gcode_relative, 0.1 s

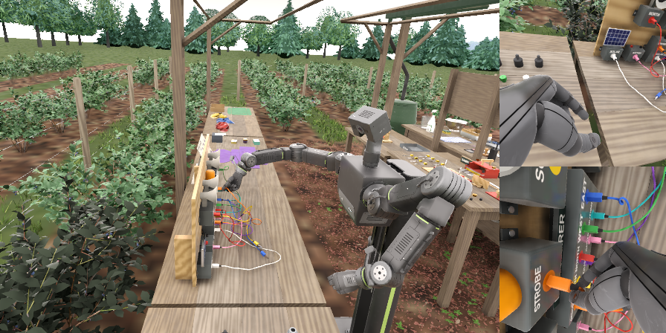R 661 -297 1032, 67 68 -31, 0 -42 -91, 0, tips 13 33 104, 14 46 105, 5 37 57, -9 34 50, -18 34 45. L 273 368 1021, -5 -75 -66, -98 -9 18, 11, tips 13 -23 105, 13 -57 106, 5 -37 62, -9 -33 55, -18 -33 50. Base. Camera 654 1234 1739, -7 -93 -35, -100 6 5

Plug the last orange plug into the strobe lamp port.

T1 G91 G1 X-0.5 Y0.0 Z0.3 A0.0 B0.0 C0.0 S14.0
T1 M100 (thumb) -0.2 -1.5 -0.5
T1 M100 (index) 0.0 1.1 -1.1
T2 G91 G1 X-0.5 Y0.0 Z0.1
